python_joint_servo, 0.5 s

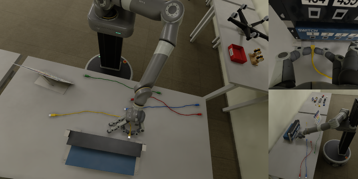R joints -71 77 -55 97 123 14 29, 737 266 60, 73 -7 -68, -9 -100 1, 6, tips 0 -17 158, 30 121 161, 0 12 160, -30 124 158. Torso joints 767. Base. Camera 801 163 820, -42 12 -90, -11 98 18
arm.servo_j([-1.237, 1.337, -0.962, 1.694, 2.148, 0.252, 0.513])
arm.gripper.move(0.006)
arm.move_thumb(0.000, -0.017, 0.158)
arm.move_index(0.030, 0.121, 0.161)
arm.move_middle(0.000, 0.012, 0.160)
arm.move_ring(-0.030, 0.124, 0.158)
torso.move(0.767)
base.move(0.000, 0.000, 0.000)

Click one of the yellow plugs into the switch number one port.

arm.servo_j([-1.212, 1.327, -0.942, 1.671, 2.121, 0.225, 0.538])
arm.gripper.move(0.000)
arm.move_thumb(0.000, -0.001, 0.147)
arm.move_index(0.030, 0.121, 0.160)
arm.move_middle(0.000, -0.014, 0.142)
arm.move_ring(-0.030, 0.126, 0.155)
